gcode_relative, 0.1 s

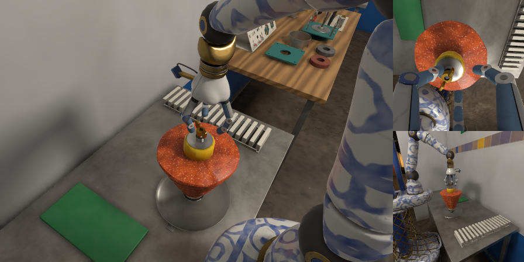R 380 -182 327, 1 0 -100, -47 -88 0, 64, tips 0 -40 147, 34 20 147, -35 20 147. Base. Camera 182 244 767, 32 -63 -71, -85 -52 7

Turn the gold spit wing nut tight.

G91 G1 X-0.2 Y-8.9 Z-0.1 A0.0 B0.0 C0.0 S63.9
